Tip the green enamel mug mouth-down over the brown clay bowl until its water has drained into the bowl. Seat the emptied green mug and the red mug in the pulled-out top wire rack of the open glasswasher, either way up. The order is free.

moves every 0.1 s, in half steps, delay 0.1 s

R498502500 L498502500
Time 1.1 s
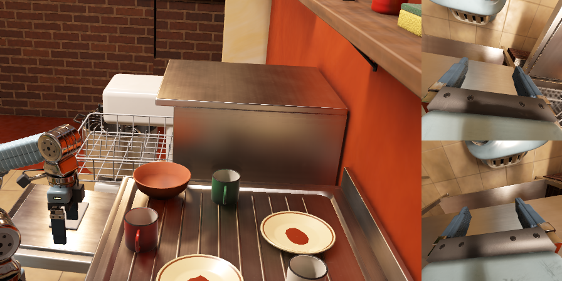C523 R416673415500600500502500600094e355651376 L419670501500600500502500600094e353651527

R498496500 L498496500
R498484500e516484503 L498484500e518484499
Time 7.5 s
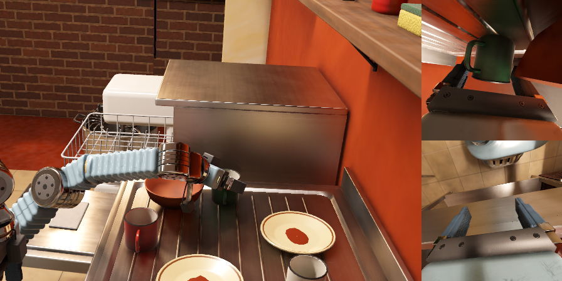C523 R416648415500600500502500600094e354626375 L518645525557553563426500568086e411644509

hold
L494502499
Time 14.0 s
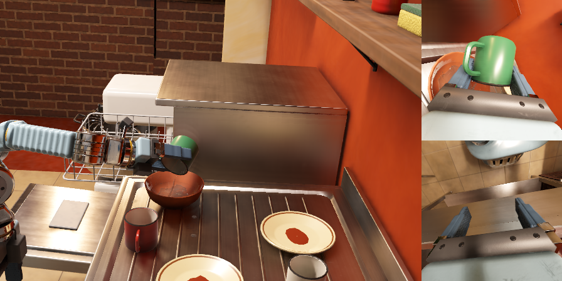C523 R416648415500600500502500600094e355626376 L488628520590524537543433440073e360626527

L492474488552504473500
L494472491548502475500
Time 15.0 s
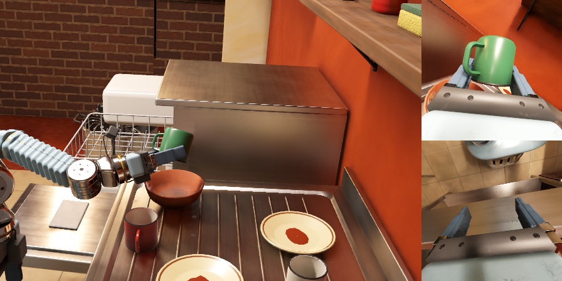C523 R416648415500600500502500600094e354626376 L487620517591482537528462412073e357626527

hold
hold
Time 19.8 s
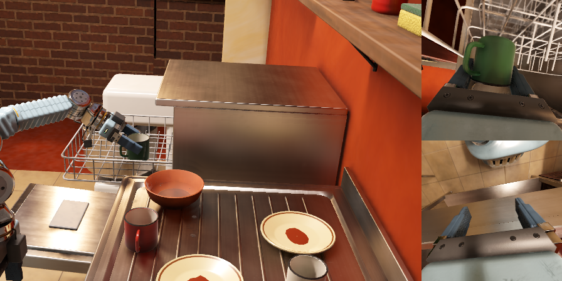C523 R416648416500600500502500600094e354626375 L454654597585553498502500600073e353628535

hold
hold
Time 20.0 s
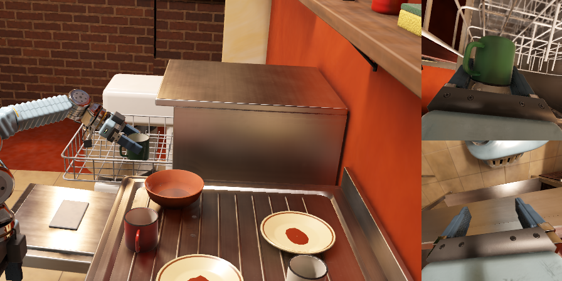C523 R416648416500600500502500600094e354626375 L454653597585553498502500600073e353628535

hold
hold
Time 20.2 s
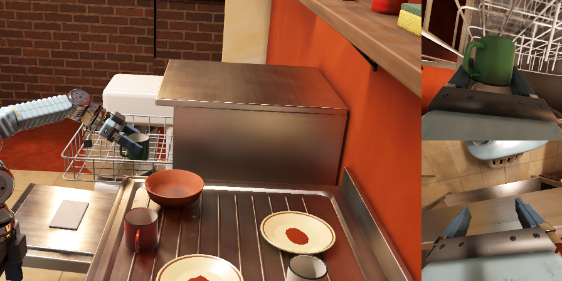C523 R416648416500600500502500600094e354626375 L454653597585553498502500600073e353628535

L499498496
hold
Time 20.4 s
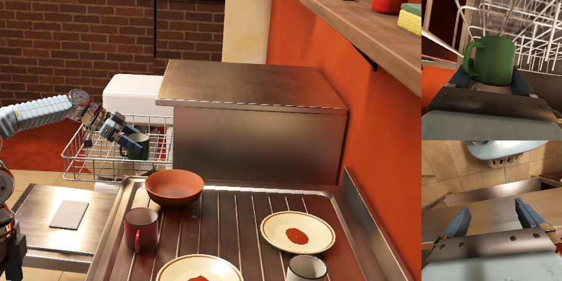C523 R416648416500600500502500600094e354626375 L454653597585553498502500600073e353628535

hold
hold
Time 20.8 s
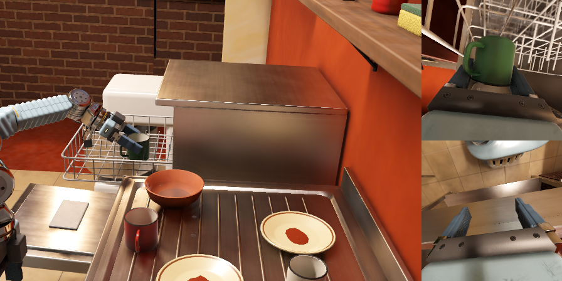C523 R416648416500600500502500600094e354626375 L454653596585553498502500600073e353628535

L494540497
L494546497
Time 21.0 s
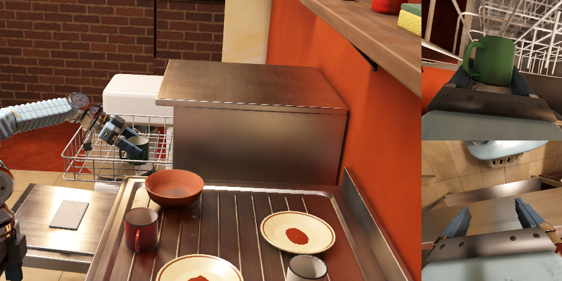C523 R416648415500600500502500600094e354626375 L454657596585553498502500600073e352628534

L496540497
L496532497
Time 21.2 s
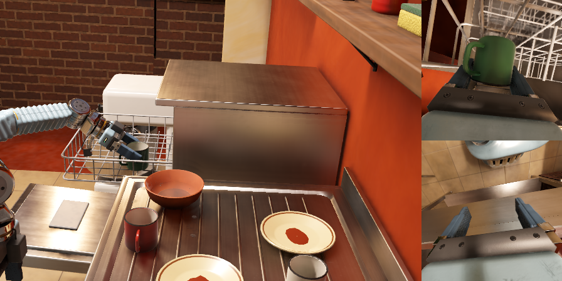C523 R416648416500600500502500600094e354626375 L454662596585553498502500600073e352628534

L498522500
L496516499
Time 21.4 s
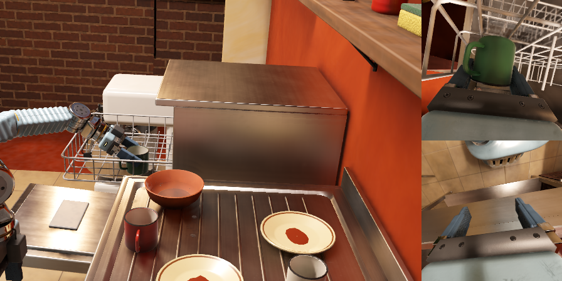C523 R416648416500600500502500600094e354626375 L454665596585553498502500600073e352628534

L498508500
hold
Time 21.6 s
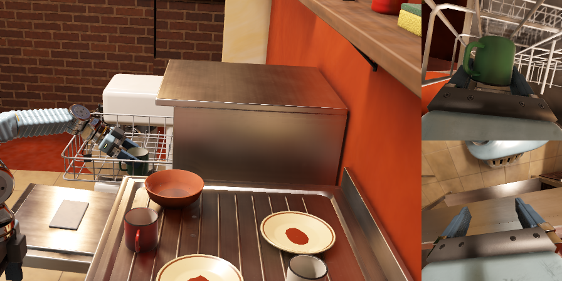C523 R416648415500600500502500600094e354626375 L454665596585553498502500600073e352628535

hold
L498500500
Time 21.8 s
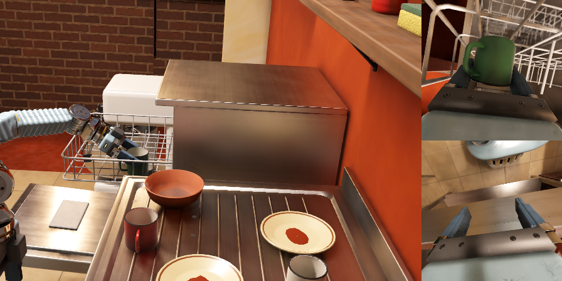C523 R416648415500600500502500600094e354626375 L454665596585553498502500600073e352628535

hold
hold
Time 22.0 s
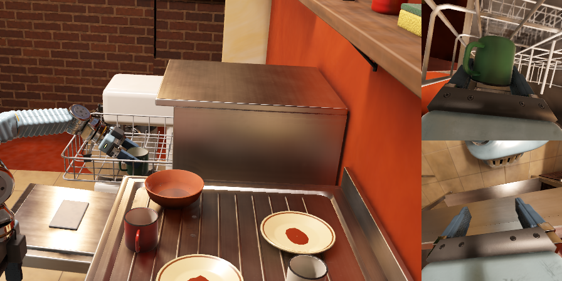C523 R416648415500600500502500600094e354626375 L454665596585553498502500600073e352628535

hold
L498500498500500500517
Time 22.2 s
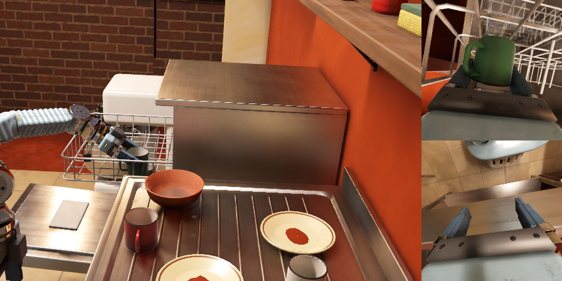C523 R416648415500600500502500600094e354626375 L454665596585553498502500600073e352628535

hold
hold
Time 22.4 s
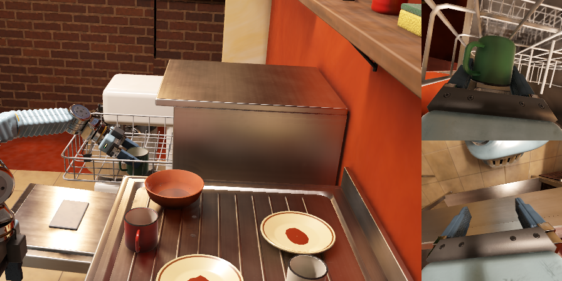C523 R416648416500600500502500600094e354626375 L454665596585553498502500600081e352628535

hold
hold
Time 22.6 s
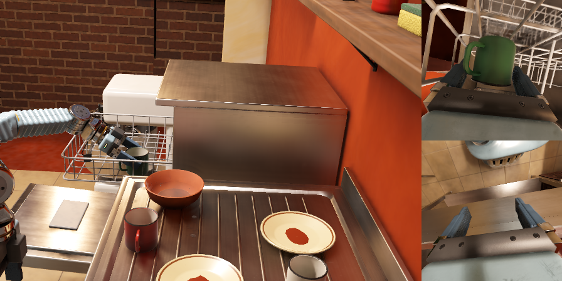C523 R416648416500600500502500600094e354626375 L454665596585553498502500600090e352628535

L490492498
L480478498
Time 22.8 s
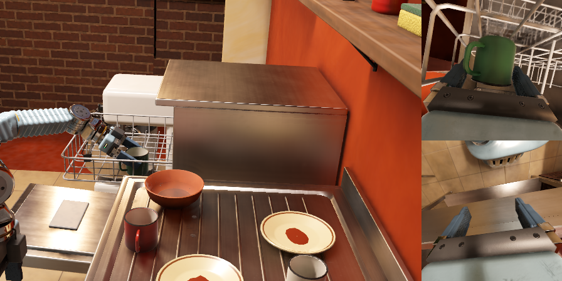C523 R416648416500600500502500600094e354626375 L454665596585553498502500600090e352628535

L472464499
L471458501
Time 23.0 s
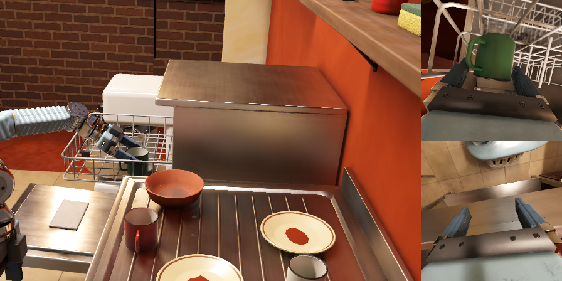C523 R416648416500600500502500600094e354626375 L451663596585553498502500600090e350628534

L470456498
L468450498
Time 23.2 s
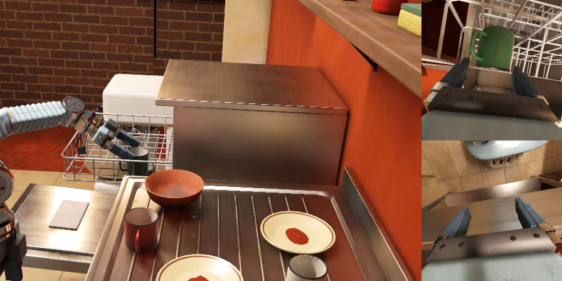C523 R416648415500600500502500600094e354626375 L449658596585553498502500600090e349628533

L465440489500504502500
L469430480499508504500
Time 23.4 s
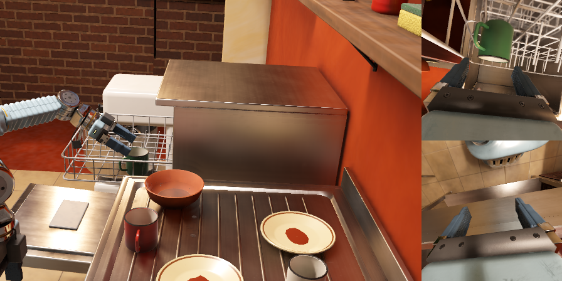C523 R416648415500600500502500600094e354626375 L445653596585553498502500600090e347628532

L482432456500514508500
L496440426502522513500
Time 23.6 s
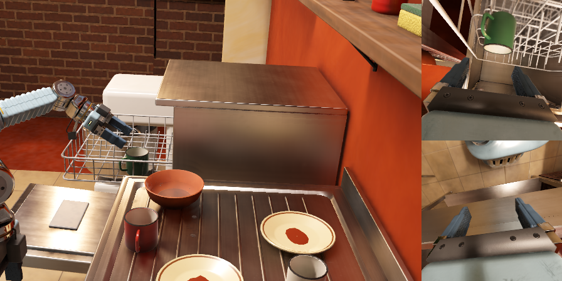C523 R416648416500600500502500600094e354626375 L442645593584555495506500600090e346628532

L510454398503530515500
L515462379503536517500
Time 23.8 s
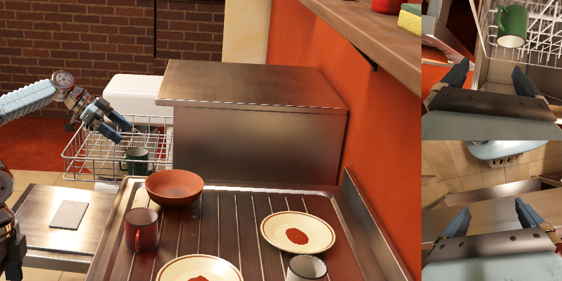C523 R416648415500600500502500600094e354626375 L443640585580559489514500599090e346627531

L517468369503538517500
L518474367505540517500
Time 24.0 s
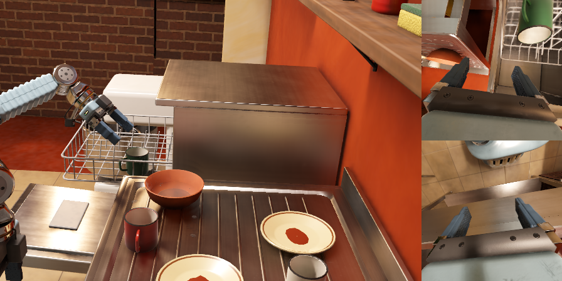C523 R416648415500600500502500600094e355626376 L445636572574564479527500596090e346627531

L518476367507540516500
L518478365507540516500
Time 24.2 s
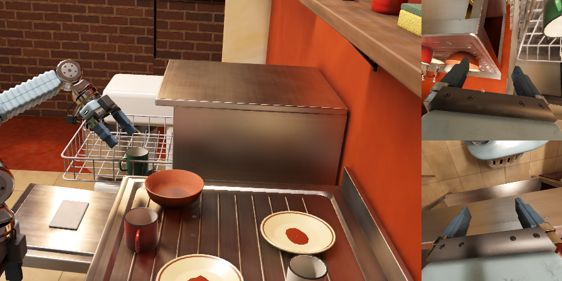C523 R416648415500600500502500600094e355626376 L446633559567569471540500592090e347627531

L517480369508536514500
L517484369508536514500
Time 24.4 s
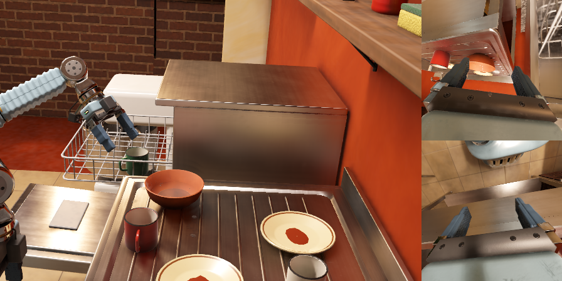C523 R416648415500600500502500600094e354626376 L448631546559573465552500586090e350627531

L518484367508534512500
L520486367506532511500
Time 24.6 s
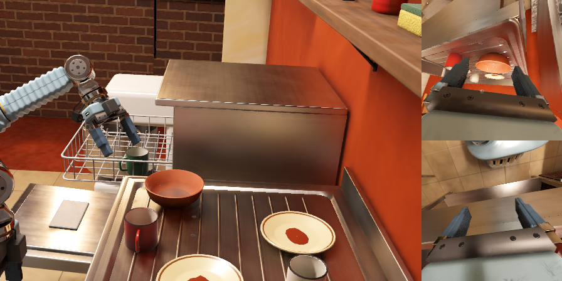C523 R416648415500600500502500600094e354626375 L450629532550577461562500579090e354627531

L521488370506530509500
L523492372505526507500
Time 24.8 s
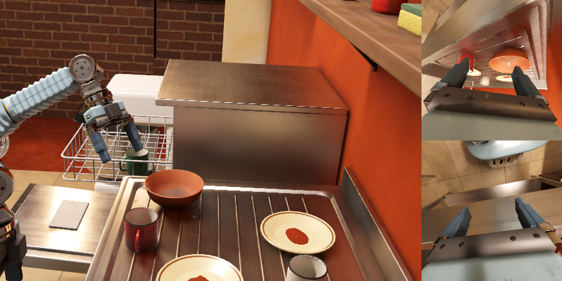C523 R416648415500600500502500600094e354626375 L452627519543580458570500571090e359627531

L527496373506522503500
L529502373504518503500
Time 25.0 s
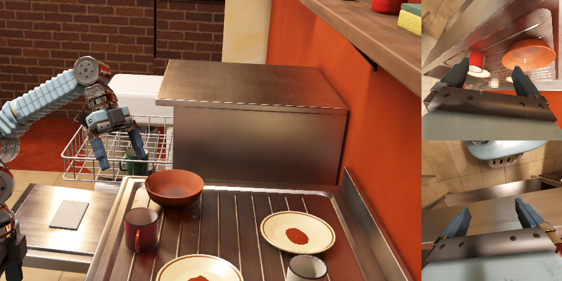C523 R416648415500600500502500600094e354626375 L455626506537582456576501565090e366627529

L531512382502514502500
L530522396500510500500
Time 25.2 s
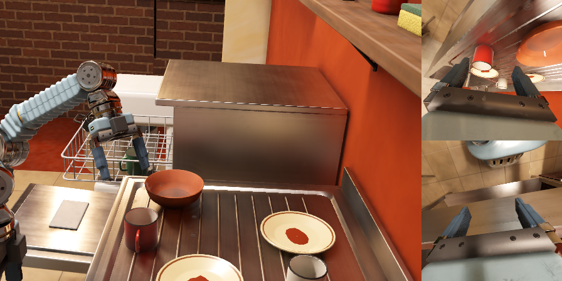C523 R416648415500600500502500600094e354626375 L458627493533583455580500560090e372628527

L523528423
L515530454
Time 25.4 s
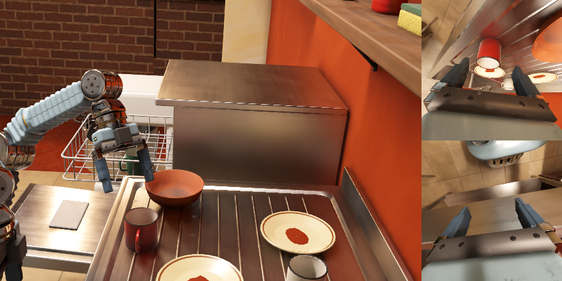C523 R416648415500600500502500600094e354626375 L462629483532583454582500558090e377628524

L508522481
L501512494
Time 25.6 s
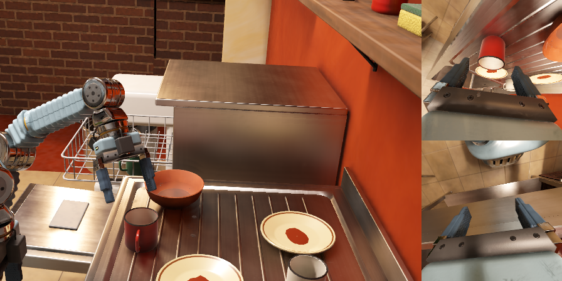C523 R416648415500600500502500600094e354626375 L463632479532583454582500558090e378628523

hold
hold
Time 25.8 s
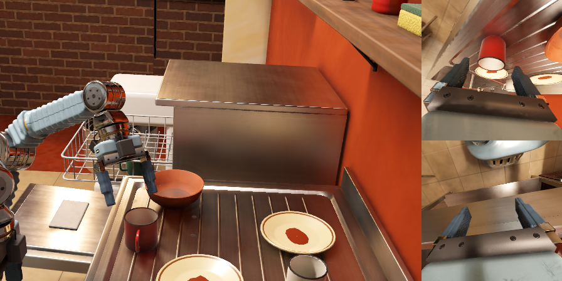C523 R416648415500600500502500600094e354626375 L463633478532583454582500558090e377628523

L498502502500502500500
hold
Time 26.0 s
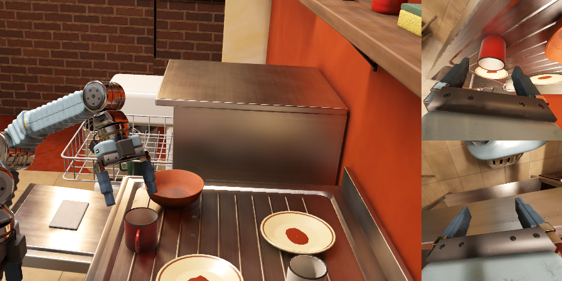C523 R416648415500600500502500600094e354626375 L463633478532583454582500558090e377628523

L498502500500500500500
L498504498500500500504
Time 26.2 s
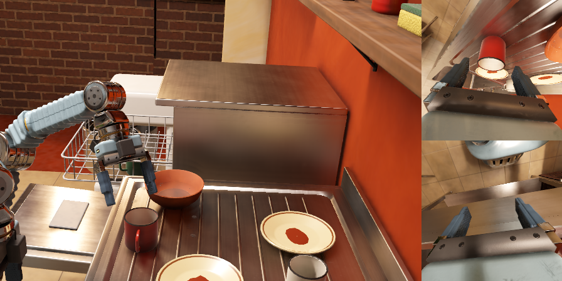C523 R416648415500600500502500600094e354626375 L463633479532583454582500557090e378628523

L503516493
L509530485
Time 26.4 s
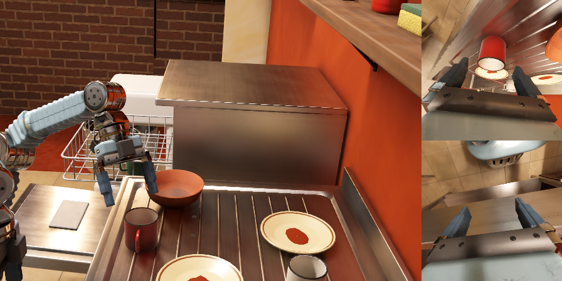C523 R416648415500600500502500600094e354626375 L463633478532583454582500557094e378628523

L512542480
L515546476
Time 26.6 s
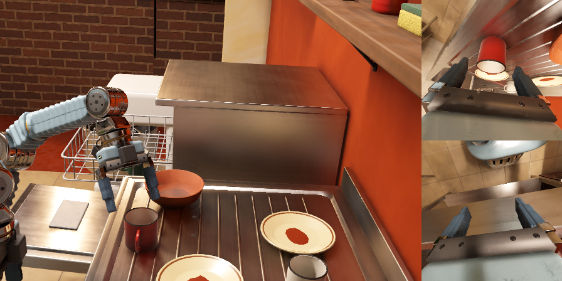C523 R416648415500600500502500600094e354626375 L465637476532583454582500557094e378628523

L515546476
L514542478
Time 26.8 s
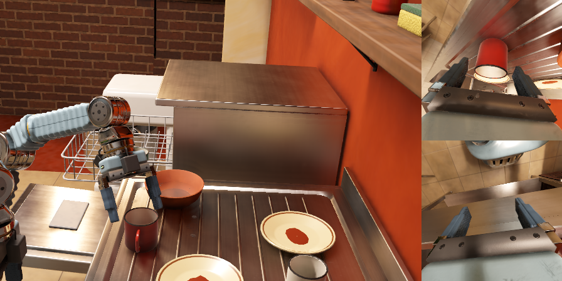C523 R416648415500600500502500600094e354626375 L467641474532583454582500557094e377628524

L510536482
L507528485
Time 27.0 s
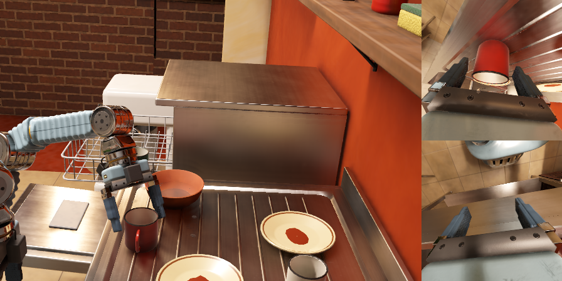C523 R416648415500600500502500600094e354626375 L468646472532583454582500557094e378628524

hold
L498504498
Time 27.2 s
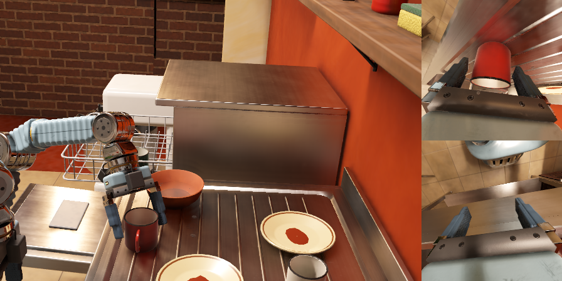C523 R416648415500600500502500600094e354626375 L469648470532583454582500557094e378628524

hold
hold
